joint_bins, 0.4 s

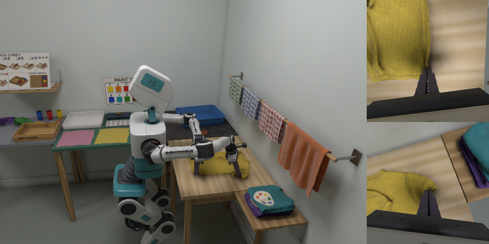R joints 113 32 -119 89 -90 66 -98, 597 -201 32, 34 -8 -94, -43 -90 -8, 2. L joints 93 -15 -88 81 92 -96 96, 333 -141 19, 0 7 -100, 0 -100 -7, 3. Torso joints 208. Base. Camera -12 -1416 1024, 17 88 -44, 98 -18 2

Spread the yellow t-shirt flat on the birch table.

133 117 137 117 141 142 100 10 127 148 135 154 125 137 135 12 128 128 128 128
